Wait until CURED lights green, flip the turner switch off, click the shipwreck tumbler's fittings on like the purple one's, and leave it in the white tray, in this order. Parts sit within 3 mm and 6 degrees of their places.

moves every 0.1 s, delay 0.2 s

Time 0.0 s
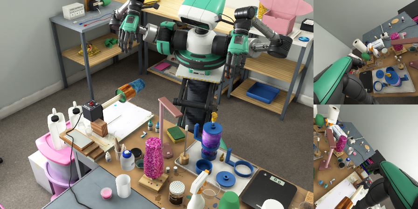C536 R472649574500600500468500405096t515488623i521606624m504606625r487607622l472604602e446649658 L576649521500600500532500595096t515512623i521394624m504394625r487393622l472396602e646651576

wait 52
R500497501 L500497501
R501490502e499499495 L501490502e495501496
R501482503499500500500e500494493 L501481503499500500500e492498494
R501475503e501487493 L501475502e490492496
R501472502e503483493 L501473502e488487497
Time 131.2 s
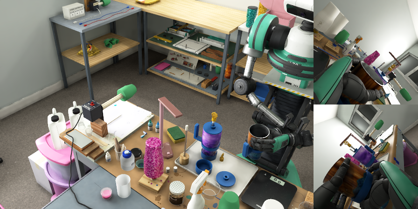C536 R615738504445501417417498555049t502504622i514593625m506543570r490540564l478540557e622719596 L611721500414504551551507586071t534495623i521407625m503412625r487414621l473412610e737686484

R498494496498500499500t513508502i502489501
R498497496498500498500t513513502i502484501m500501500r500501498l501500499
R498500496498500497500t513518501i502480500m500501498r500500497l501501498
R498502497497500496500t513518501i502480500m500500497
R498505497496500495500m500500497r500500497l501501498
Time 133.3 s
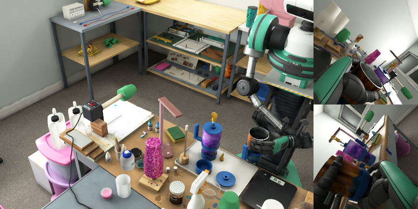C536 R615747503445499417417512555043t509507624i517585626m506545562r490543556l478541551e625720595 L612725501414504551551508586072t527496624i520408625m502411625r486412622l471412609e737687485

R499498500 Lt505437479i500538495l499503501
R499496500t500513500
R499494500i500491500
R499493499499500501500
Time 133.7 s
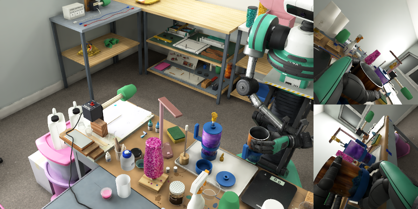C536 R615746503445500417417513555043t508507624i517585626m506545562r490543556l478541551e625720596 L612724500414504551551509586071t531495624i520408625m503411625r487412622l471413610e737687485

R499491498 Lt501438480i500539495r500509499l500501500
R499489498
R499488497499499500500
R499488497498499500500 Lt496439481i500540495r500509499l502501500
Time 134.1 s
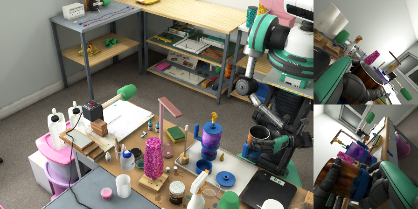C536 R615743504444499417418512555043t506507624i517585626m507545563r490543556l478541551e624720597 L612723500414504550551509586070t536494623i520407624m503411625r487414622l471415610e737686484

R499488496
R498487496498500501500t512513501i500489500 Lt493441482r501509500
R498486496
R498486496497499501500e494498496 Lt485440482i501540495r501509500
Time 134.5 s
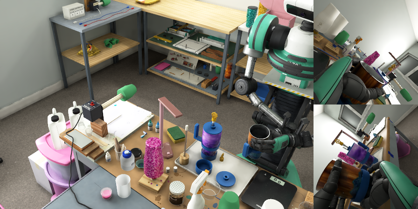C536 R616740504444499417418513555043t502508623i515586626m507545563r490543556l478541551e624720598 L611722500414503550550509586069t539493623i519407624m503411625r486414621l472415610e737686484

R498487496e494498496
R498487495e496499496
Re498499497
hold
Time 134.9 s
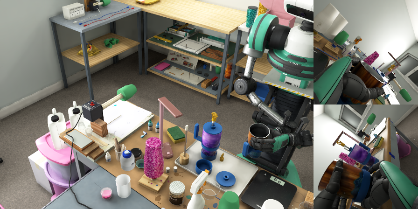C536 R616738504444499417418513555042t500509623i512587625m507545563r490543556l478541551e622720598 L611721500414503550550509586069t540492623i521406624m503411625r487414622l473416610e737686484

hold
hold
R498489495497500500500t515511501i504489500
R498488495498500500500t515509501i503491500
R498487494498499499500t515508501i503492500
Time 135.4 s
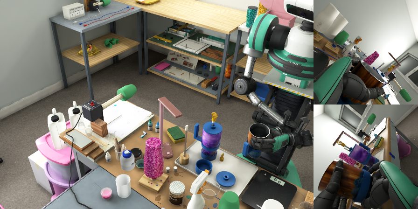C536 R616738504444499417418513555042t500509623i512587625m507545563r490543556l478541551e622720598 L611721500414503550550509586069t540492623i521406624m503411625r487414622l473416610e737686484

R497487493499499499500i503493500
R496486493499500499500t515507502m500500501l501500501
R496486493499500499500t516506502i503493500r500500501
R496486493m500499501
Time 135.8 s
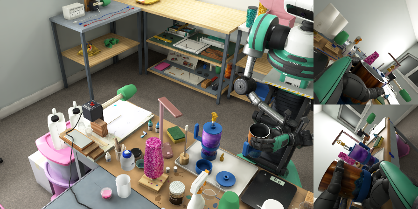C536 R615737504444501417418514555042t499509622i512587625m507545563r490543556l478541551e622720598 L611720500414503550550509586069t540492623i521406624m504411625r487414622l473415610e737686484

R497487493498499500500i503493501m500499501r500499501l500500501
Rm500499502r500499501
R497488494498500500500
hold
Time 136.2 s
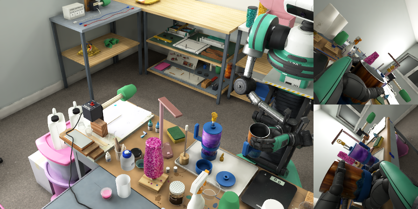C536 R615736503445503417418515555042t498510622i512588625m507545564r490542557l478541552e622720598 L611720499414503550550509586069t540492623i521405624m504411625r487414622l473415610e737685484

Rt517503502r500500501l501499501
R497489494t517506502i503490500m500499501
R497491493498500502500t517515501i504481499
R496494493t517526498i505470497
R496497493498499502500t517528497i505469496m500500499r500501499l500501499
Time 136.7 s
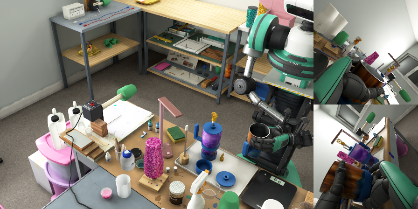C536 R615736503444504417418516556041t498510622i512589625m507545565r490542558l478541553e622720598 L611720499414503550550509586069t540492623i521405624m504411625r487414622l473415610e737686484

R496500493498499503500t517528497i505469496r500501498 Lr501509499
R496502493498499504500i505469496m500501498
R496504493r500500498l500501499
R496505493499500504500e499498491 Lr501509499
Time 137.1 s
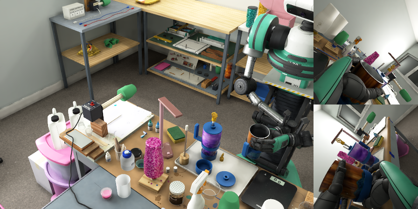C536 R615738503444502417418514555040t499511622i512587625m507545564r490543558l478541552e623720597 L611721500414503550550509586070t536492624i522405624m504410625r487412622l472414610e737686484

R495506493499500504500e500498490
R495506494498500504500e501498491
R495506494498500504500
R495505495 Lt498439480i498540496r501510500l501507502
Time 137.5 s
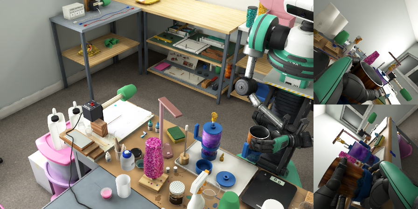C536 R614742501445499417417511555042t504509623i513586625m507545563r490543556l478542551e623719595 L611723500414503550550510586071t529493624i522406624m503408625r487410621l472410609e737686484

R495504495500500502500t508531496i504471496
Lt502439480l501508502
Rt505531495
Lt505439479
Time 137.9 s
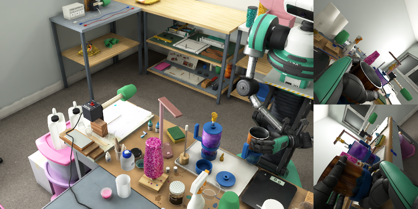C536 R613744500444495417417508555042t507508624i514585625m507545563r490543556l478542551e625719593 L611723500414503550550510586072t525494625i521406624m503408625r487408621l471408608e736687485

hold
R496502498t503524498i502478498
R497503498t502508500i501493500 Lt505439479r500510500l500508502
R498503500t500499500i500501500
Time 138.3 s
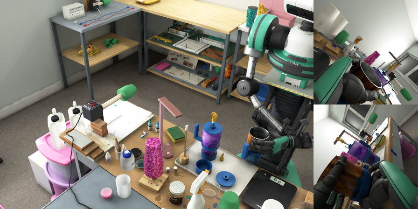C536 R613744500444495417417508555042t507508623i515585625m507545563r490543556l478542551e625719593 L611724500414503550550511586072t526494625i521406624m503408625r487408621l471409608e736687485

R500502502t500499500i500502500 Lt507439479l500508502
R501502505t500499500i500502500 L501499504
R504502509t500499500i500503500 L500497503
R508503513t502496500i500506500m500500502r500499501l500499501 L499493502
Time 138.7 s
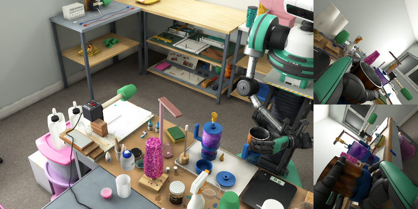C536 R614744501444495417417508555046t506505623i514586625m507545562r490543556l478542551e625719594 L612724500414504550550510586072t528493624i521406624m503408625r486409622l470410609e736687485

R510503518t506492501i501509500m500500505r500498504 L497488499502500499500t502439479m501521497r501509500
R511502521502499499500t507493501i501506500m499499509r500499504l501499503 L494485495500499500500
R508501523505498498500t506497501m499498508r500499507l501498506 L488484490499497500500t494440481r501508499l502500500
R502499523508498497500m500499507e494504528 L481484486499496500500
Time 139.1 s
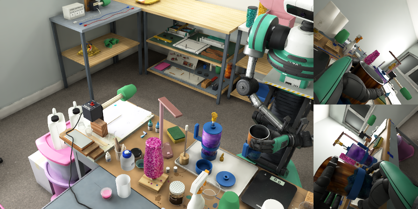C536 R617745506445495417417508555053t508501623i514592625m507545564r490542557l478541552e625720598 L611722500414504551551508586069t539493623i519407624m502412625r486414622l471416610e737686484

R495498522511498496500t502501500r500499505l500500503e491503531 L472487482500495500500
R490498521514497495500m500500502r500500502l500500502e490501533 L466490479500495500500t490440482i502539496m502518497r501507499
R488498519515496495500r500500502e491499533 L462493477500494500500
R488497516514496496500e491498528 L460495477500493500500t489441482
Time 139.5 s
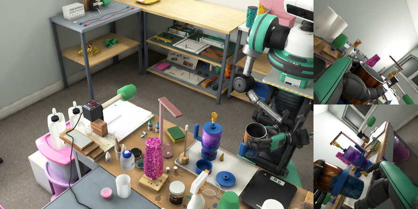C536 R618745515447507415416506553057t514498624i515595625m506544573r490540564l478539558e623722609 L603716495411504546547509588068t540492623i518407624m501412625r486416622l472416610e733686483

R490497512511497497500l501500501 L459497479500493500500e461505502
R493498509508498498500 L459498482499493500500e460504504
R496499505 L460498486499493500500t490440482m503518497r502508499
R499500502501500499500 L462501490500494499500
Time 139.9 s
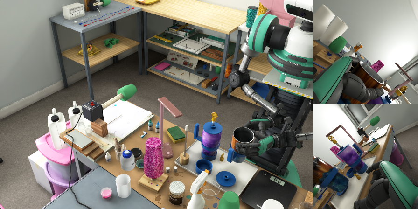C536 R613745522453527416413501549056t515498624i515595625m506543574r490540566l478539559e618721620 L587715485408504539539509592069t538493623i518407624m501412625r485415622l472416610e718689484

L465501493500494499500
L469501495500494500500t490440481
L476501497500495500500
L482500498
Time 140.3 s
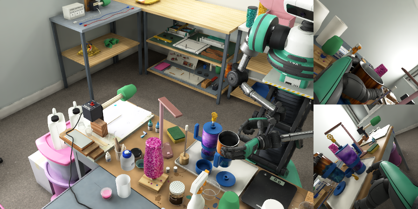C536 R612745523454531417413501549056t515498624i515595625m506543574r490541566l479540559e617720622 L570715480405504531531509594069t536493624i518407624m502412625r485414622l472415610e703691487

L491499498
L497499499
L501500500500499500500t490439481i502539496r502508500l499501500
hold
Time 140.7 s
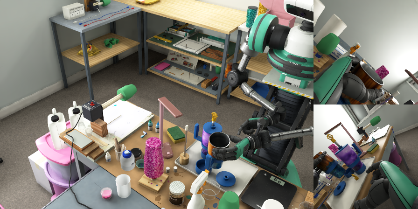C536 R612745524454531417413501549056t515498624i515595625m506543574r490541566l479540559e617720622 L562715479404504527528509596069t535493624i518407624m502411625r485414622l472415610e694692491

hold
L497499502499500500500
L493500504498500500500
L489501507497500500500i502539496r502508499l499503501
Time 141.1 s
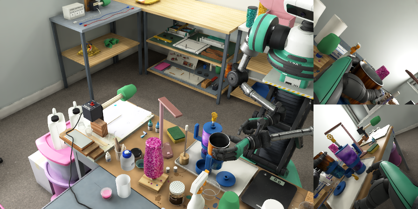C536 R612745524454531417413500549056t515498624i515595625m506543574r490541566l479540559e617720622 L562715479404504526527509596070t533494624i519407624m502411625r486413622l472414610e694692492

L486502509497500500500
L484503510496500500500e481498509
L483504510496500499500
L486505509497500499500
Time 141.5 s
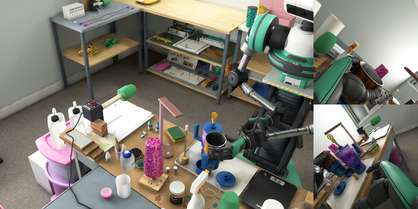C536 R613745523454531417413500549056t515498624i515595625m506543574r490541566l479540559e617720622 L558716481404505526527513595070t532494624i520407624m502411625r486413622l471414610e690693494

L490506507498500500500
L494507504
L497508503
L499508502
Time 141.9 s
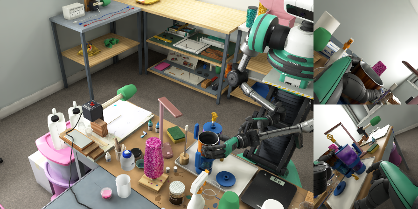C536 R612745523454531417413501549056t515498624i515595625m506543574r490541566l479540559e617721622 L552719485404506526527517595070t532494624i520407624m502411625r486412622l471414610e682692498

L500508501
L501509500
L501510499
hold
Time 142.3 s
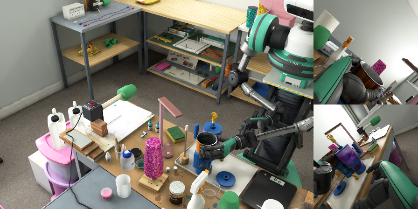C536 R613745524454531417413500549056t515498624i515595625m506543574r490541566l479540559e617720622 L551720486404505526527518595070t533494624i521407624m503411625r487412622l471414610e680693501

hold
L500507499
L500505499
L501502499
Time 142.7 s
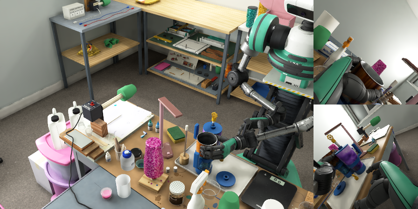C536 R613745524454531417413500549056t515498624i515595625m506543574r490541566l479540559e617720622 L551721486404505526527519595070t534494624i522407624m504411625r487412621l471414610e679693501

L501499500
L502497501t492439481i500538496m501520496r500508500l501502500
L502497501501500499500
L502499501
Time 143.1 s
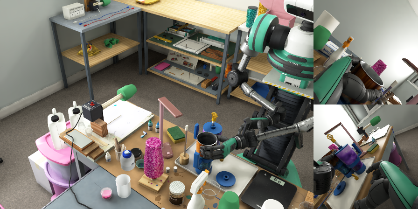C536 R613745524454531417413501549056t515498624i515595625m506543574r490541566l479540559e617721622 L551720485404506526527518595070t533494624i521407624m503411625r487412622l470414610e681693500

L502501502501500500500i500538496l502503501
L501504501
L500507500
L500508500
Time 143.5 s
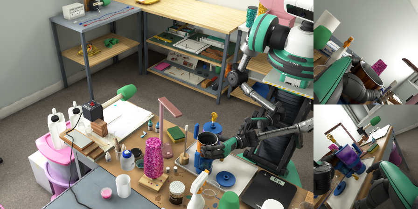C536 R613745524454531417413500549056t515498624i515595625m506543574r490541566l479540559e617721622 L552720486404506526527517595071t532494624i521407624m503410625r486412622l471413610e682693500

L501509500
hold
hold
hold
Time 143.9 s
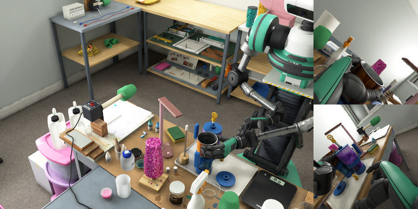C536 R613745524454531417413500549056t515498624i515595625m506543574r490541566l479540559e617720622 L552721486404506526527518595071t533494624i522407624m504410625r487412622l472413610e681694501

L500505499t494439480r500508500l500504501
L500502499
L500498499
L500495500
L499494502e500497497
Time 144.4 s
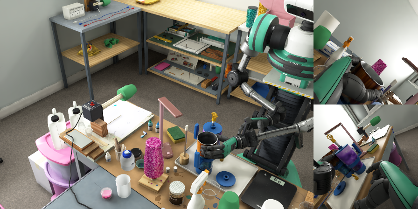C536 R613745524454531417413500549056t515498624i515595625m506543574r490541566l479540559e617721622 L552721486404507526527518595071t533494624i522407624m503410625r487412622l472413610e681694500

L499494503
hold
hold
L500499500
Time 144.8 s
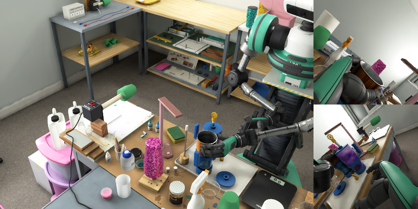C536 R612745524454531417413501549056t515498624i515595625m506543574r490541566l479540559e617721622 L551719487404507526527516595070t533494624i521407624m503411625r486412622l471414610e682693499

hold
Ll503503500
L500499500
L499499499
L499499498
L500500498
L500502499l501504501
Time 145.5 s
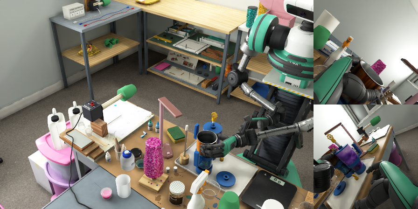C536 R612745524454531417413500549056t515498624i515595625m506543574r490541566l479540559e617720622 L551719487404506526527516595070t533494624i521407624m503411625r486412622l472414610e681693500

L500503500
L500504501
L501505501
L501506500
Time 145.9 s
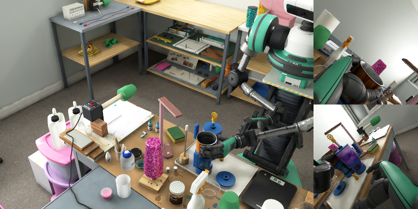C536 R612745523454531417413500549056t515498624i515595625m506543574r490541566l479540559e617720622 L551720486404506526527516595070t533494624i521407624m503411625r486412622l472414610e681693500

L501504500
L500501500
hold
L500499500
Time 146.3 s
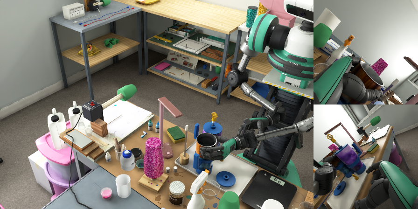C536 R612745523454531417413500549056t515498624i515595625m506543574r490541566l479540559e617720622 L551722486404506526527516595070t533494624i521407624m503411625r486413622l472414610e680693501

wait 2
L501501500
L502502499
L504503498499500500500
L506503496
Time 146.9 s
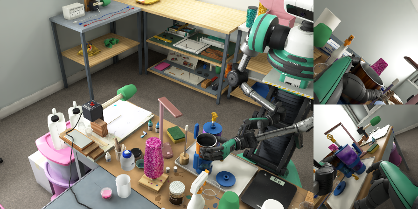C536 R612745523454531417413500549056t515498624i515595625m506543574r490541566l479540559e617720622 L551723486404506526527516595070t533494624i521407624m503411625r486413622l472414610e680693501

L507504496498500501500
L507505496
L505506497499501500500
L503507498
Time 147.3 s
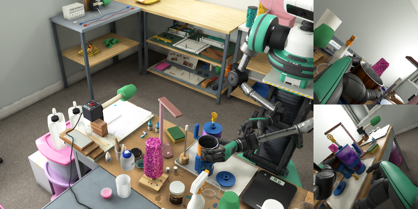C536 R612745523454531417413500549056t515498624i515595625m506543574r490541566l479540559e617720622 L553725485404506526527518595070t533494624i521407624m503411625r486413622l472414610e681694501

L501508499499500500500
L500508500
L500510501
L500512501
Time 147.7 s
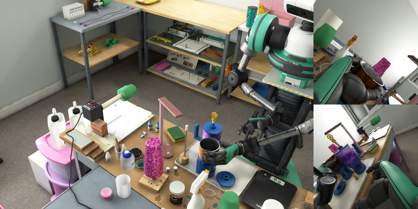C536 R613745523454531417413500549056t515498624i515595625m506543574r490541566l479540559e617720622 L554727484404506527527519594070t534494624i521407624m503411625r486413622l472414610e681694502

L501514501
L500515500
Lt488439481i498540495r501509499l500501500
L500514500
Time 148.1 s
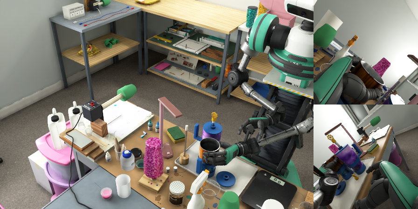C536 R613745524454531417413500549056t515498624i515595625m506543574r490541566l479540559e617720622 L555728484404505526527521594070t537494623i522407624m504411625r487413622l473415610e679694504

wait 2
Ri500501500m500500501
Rt500498500i502503500m500501511
Rt500494500i505507500m499512533
Rt500491499i507509499m499541547
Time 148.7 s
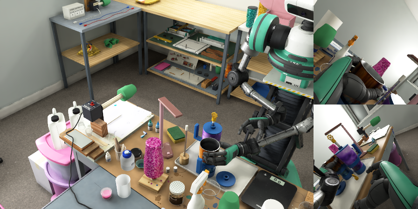C536 R613745524454531417413500549056t515498624i515595625m506543574r490541566l479540559e617720622 L554728484404505526526521594070t538494623i522407624m504411625r487414622l473415610e678694504

Rt500492499i507507499m500556538
Rm501548520
Rm501529504
Rm501512500
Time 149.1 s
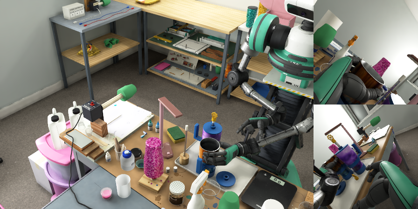C536 R613744524454531417413500549086t515490624i522604624m505577622r490541566l479540559e617720622 L554728484404505526526521594070t538494623i522407624m504411625r487414622l473415610e678695504

hold
hold
R495492501502497499500t500508501i500493501m500497499 L500510500
R491482504504494499500t500513501i500488501m500491499 L500506500
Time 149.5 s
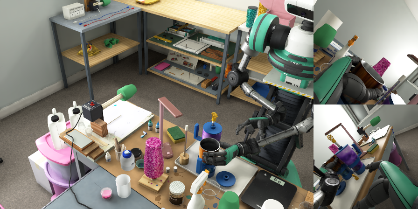C536 R613744524454531417413500549096t515488623i524606624m506606626r490541566l479540559e617720622 L554728484404505526526521594070t538494623i522407624m504411625r487414622l473415610e678695504

R486470508506491498500t500515501i500485501m500489500 L501499499
R483462509507488497500t500513500i500488500m500487500 L502491499e510497488
R483458507506486498500t500513500i500488500m500487500 L504482498e513495485
R485458502503485500500t500514500i500488500m500488500 L506474499e516495483
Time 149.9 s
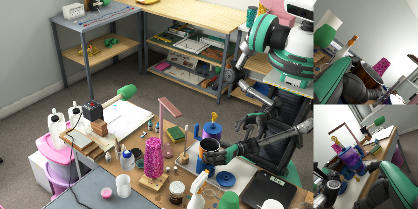C536 R610738526461536415409499542081t515500624i524594625m506598625r490541566l479540559e611718627 L554728484404506526527520594070t535494624i521407624m503411625r486413622l472414610e680695502

R488462493498486502500t500512500i500488500m500488500 L514476500
R491467484494487503500t500505500i500495500m500488500 L522481501500499500500
R494472476490487505500t500503500i500495500m500495500e478487496 L531488502
R495475472488487506500t500502500m500495500 L537494504500499501500t493439481l500503501
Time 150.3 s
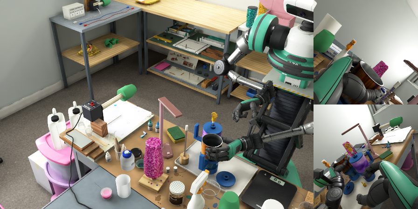C536 R604721526479541411403499522051t515515624i524579625m506583625r490541566l479540559e598710635 L557720483404507526527519594070t533494624i520407624m502411625r486413622l472414610e687693496

R497477471488486506500t500505500i499496500m500498500r500500499 L542498506500499501500
R498477473488486506500t500501500i500499500r500499500 L544499507500499501500e540501489
R500476475488485507500t501505499i500497499m500497499r500500499 L544500507499499501500e539498491
R501477476489485507500t500499500i500501500m500499500r500499500 L544501506499499501500t494439481l500502500e538497493
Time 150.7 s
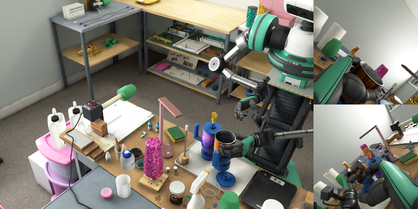C536 R603709514495525403400493504041t515519624i524574625m506575625r490541566l479540559e590706632 L572717485403506524525519595070t533494624i520407624m502411625r486413622l471414610e703695490

R502477477491484507500i500501500r500501500 L544500506e538497496
R504479479492484507500m500501501r500500501 L544502507500499501500e537496498
R505479482493483507500 L544501507500498502500e535495499
R504480484495483507500 L544502508e534493500
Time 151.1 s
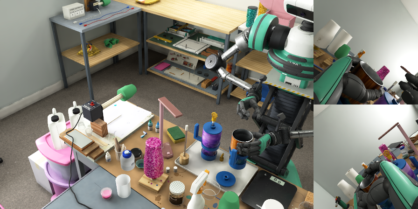C536 R604698503518510402404481481039t515520624i524574625m506574625r490540566l479540559e582700628 L593717487403506522522520595070t533494624i520407624m502411625r486413622l471414610e724693487

R504481486496483508500 L544504508499499501500t495439481l500503500e534493502
R505483487497483509500r500500499 L543503508499498501500e532491503
R505487490499482509500 L540504508
R505488492500482508500 L535503507499499501500t495439481l500501500
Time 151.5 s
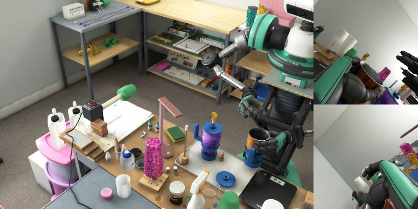C536 R607689496540506409414469460040t515519624i524574625m506574626r490540567l479540559e577695626 L611718490402505518519521596070t534494624i520407624m502411625r486413622l471415609e738690487

R503491494502483509500 L527503505r501509499l500499500
R502493495503484509500 L520502504500499501500
R500495498505484510500 L511500502
R499497501506485510500 Ll502502501
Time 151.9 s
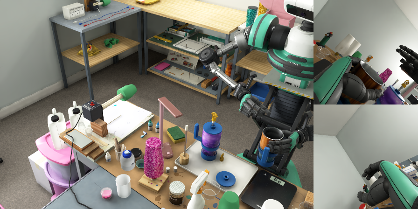C536 R610685493559512420429460442040t515519624i524574625m506574626r490540566l479540559e573691625 L624720492401504517517522596070t535494624i519407624m502411625r486414622l471415609e746687488

R496498504507485510500
R495501507508485510500 Ll501504501
R493503508509486510500 Ll500502500
R492504508509488511500
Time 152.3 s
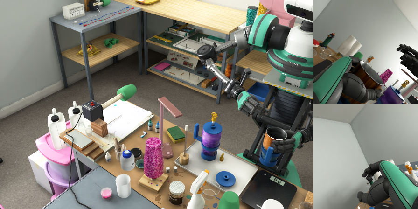C536 R609685494573530439453457423040t515519624i524574625m506574626r490540566l479540559e569685624 L627720493401504516516522596070t535494624i519407624m502411625r485414622l472415610e748686489

R490509504509491512500
R488516499510494512500
R486523493511499513500 Ll499502500
R484527488511502514500
